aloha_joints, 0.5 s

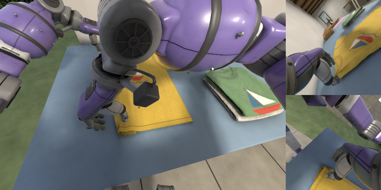R joints 126 18 -78 123 94 -74 3, 325 79 60, 4 -19 -98, -21 96 -19, 45, tips 15 17 125, 21 77 126, 4 77 125, -13 77 122. L joints 108 33 -46 61 94 -75 -62, 690 161 59, 24 -14 -96, -22 96 -19, 45, tips 15 -17 124, 21 -77 125, 4 -77 125, -13 -78 122. Torso joints 250. Base. Head 0 52. Camera 207 0 325, 62 0 -79, 0 -100 0
[1.882, 0.575, -0.795, 1.065, 1.643, -1.314, -1.090, 0.47, 0.015, -0.017, 0.124, 0.021, -0.077, 0.125, 0.004, -0.077, 0.125, -0.013, -0.078, 0.122, 2.196, 0.313, -1.365, 2.153, 1.639, -1.298, 0.058, 0.47, 0.015, 0.017, 0.125, 0.021, 0.077, 0.126, 0.004, 0.077, 0.125, -0.013, 0.077, 0.122, 0.250, 0.000, 0.000, 0.000, -0.001, 0.907]

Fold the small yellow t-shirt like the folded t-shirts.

[1.944, 0.557, -0.818, 1.049, 1.612, -1.365, -1.051, 0.47, 0.015, -0.017, 0.124, 0.021, -0.078, 0.125, 0.004, -0.077, 0.125, -0.013, -0.078, 0.122, 2.197, 0.340, -1.314, 2.162, 1.676, -1.286, 0.043, 0.48, 0.015, 0.017, 0.125, 0.021, 0.078, 0.125, 0.004, 0.077, 0.125, -0.012, 0.077, 0.121, 0.250, 0.000, 0.000, 0.000, -0.001, 0.907]
